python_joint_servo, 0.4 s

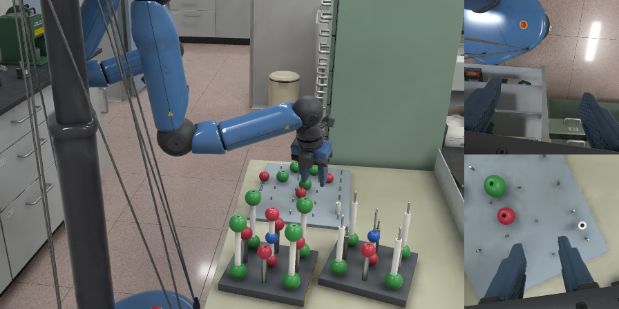R joints 13 0 107 16 -96 126, 476 -247 111, 24 22 -95, 69 -72 1, 41. L joints 0 -39 144 0 -105 -33, 196 216 148, 0 0 -100, 54 84 0, 94. Torso joints 785. Base. Camera -114 -1432 761, 27 87 -41, 96 -29 0
right.servo_j([0.232, 0.001, 1.860, 0.276, -1.668, 2.196])
right.gripper.move(0.041)
left.servo_j([0.004, -0.685, 2.516, 0.002, -1.831, -0.570])
left.gripper.move(0.094)
torso.move(0.785)
base.move(0.000, 0.000, 0.000)

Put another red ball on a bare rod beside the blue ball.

right.servo_j([0.019, 0.001, 1.749, 0.212, -1.544, 2.346])
